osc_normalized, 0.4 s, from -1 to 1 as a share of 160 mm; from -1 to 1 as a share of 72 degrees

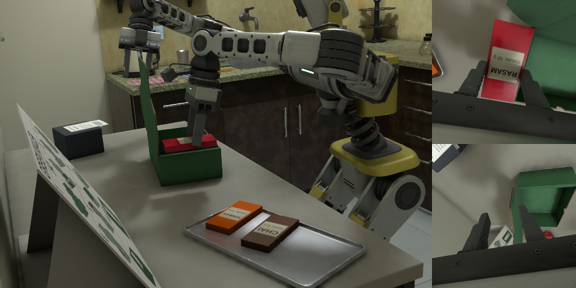R 562 -147 225, 23 41 -88, -97 4 -24, 46. L 492 198 124, 25 0 -97, -4 -100 -1, 55. Base. Camera 732 1276 447, -25 -92 -30, -96 28 -7

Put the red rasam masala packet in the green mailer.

[0.000, 0.000, 0.000, 0.000, 0.000, 0.000, 0.17, -0.030, -0.651, -0.001, 0.000, 0.000, 0.000, 0.06, 0.000, 0.000, 0.000]
